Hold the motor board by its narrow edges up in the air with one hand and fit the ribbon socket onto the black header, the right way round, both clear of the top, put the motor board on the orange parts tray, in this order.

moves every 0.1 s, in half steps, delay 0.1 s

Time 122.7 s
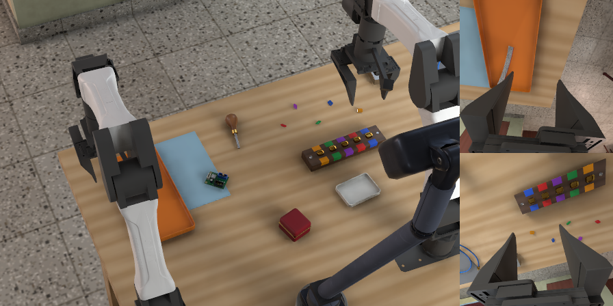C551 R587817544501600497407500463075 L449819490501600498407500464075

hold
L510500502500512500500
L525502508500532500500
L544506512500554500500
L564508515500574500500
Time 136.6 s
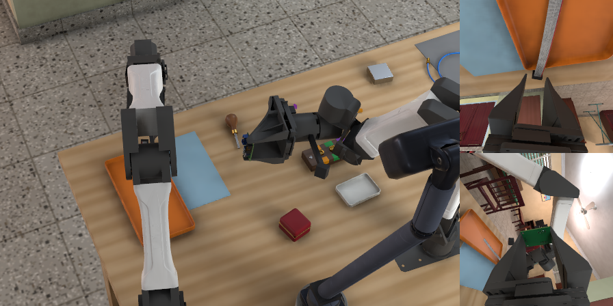C551 R515779477404483479518402499044 L461837530491595529400492494032

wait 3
L496506499
L496508499
hold
L499510498
L499512496
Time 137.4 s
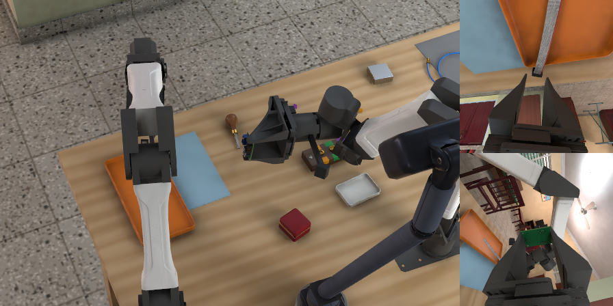C551 R515779477404483479518402499044 L461836530491595529401492493032

hold
hold
hold
L498506500500500500477
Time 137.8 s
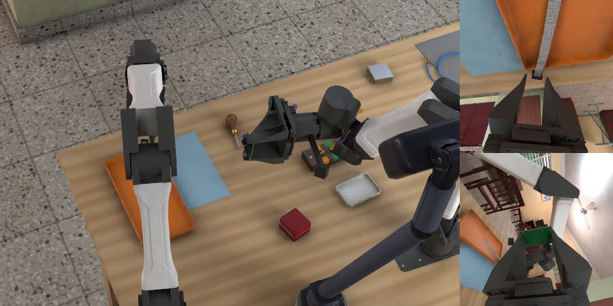C551 R515779477404483479518402499044 L461837530491595529401492493032

hold
hold
hold
hold
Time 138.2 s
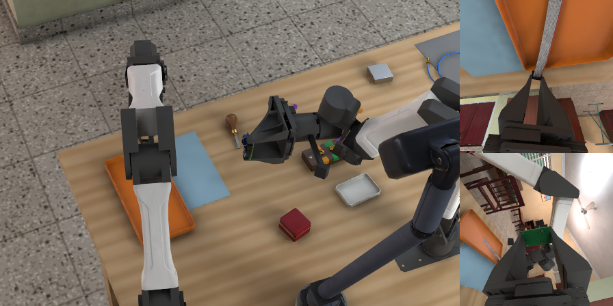C551 R515779477404483479518402499044 L461838530491595529400492494016

hold
L498488500
L500470498
L509450490502498492500
L515432479506496483500
L536420461510494467500
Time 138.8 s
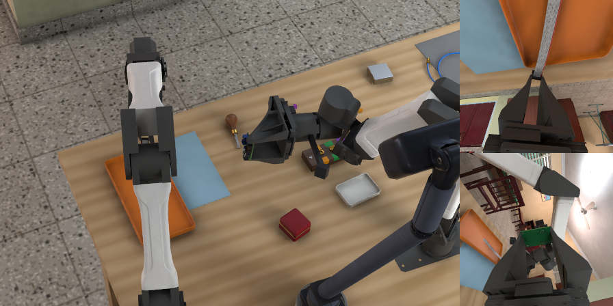C551 R515779477404483479518402499044 L461834529492596528400494493016

L547416447512492456500
L557418433512490447500
L562420428513488443500
L563422424514488442500
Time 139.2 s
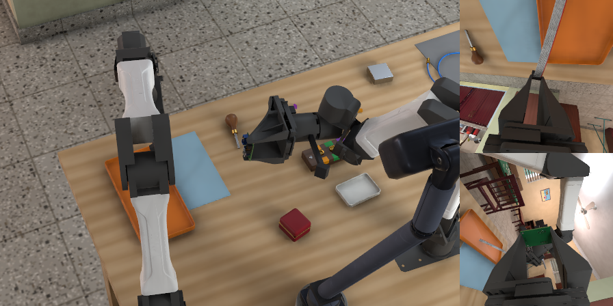C551 R515779477404483479518402499044 L469819520515592535403520489016

L561422424514488440500
L559422421514488440500
L560422419514488440500
L557422421514490442500
